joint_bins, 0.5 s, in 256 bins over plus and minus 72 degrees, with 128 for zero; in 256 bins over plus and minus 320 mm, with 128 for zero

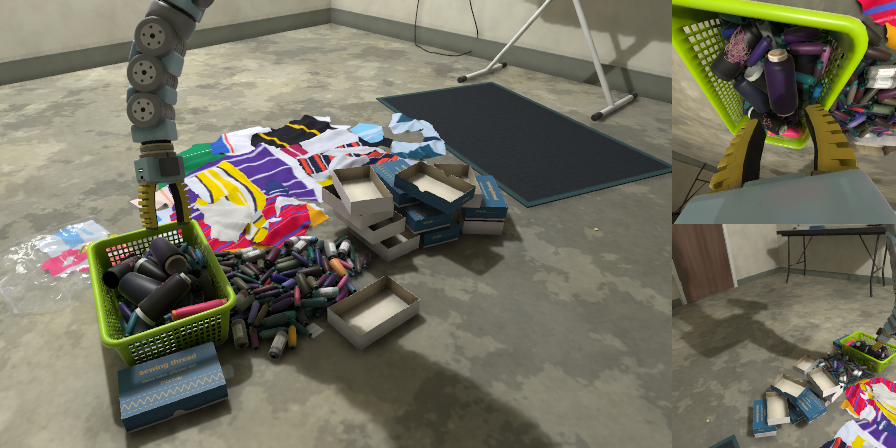R joints -36 1 10 7 85 -11 -140, 410 104 165, 19 44 -88, -94 -17 -29, 53. Torso joints 20. Base. Camera 622 956 708, -50 -67 -56, -80 60 0

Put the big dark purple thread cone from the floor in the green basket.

114 118 135 144 84 128 210 255 128 128 128 128
